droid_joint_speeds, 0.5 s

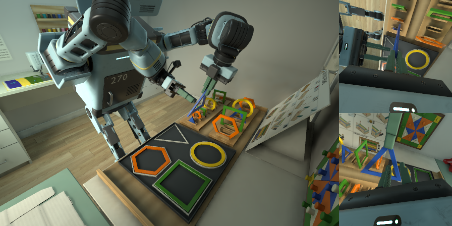R joints 147 -5 -123 122 -139 93 109, 493 22 979, 94 0 -34, 17 -86 47, 23. L joints 134 9 -100 61 123 -103 143, 535 51 1017, -34 -1 -94, 94 0 -34, 5. Torso joints 386. Base. Camera 790 -460 1253, -56 65 -51, 76 65 -1

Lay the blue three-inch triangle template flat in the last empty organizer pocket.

[-0.03, 0.00, -0.04, -0.07, -0.04, -0.05, -0.03, 0.79, 0.00, 0.00, 0.00, 0.00, 0.00, 0.00, 0.00, 1.00, 0.000, 0.000, 0.000, 0.000]
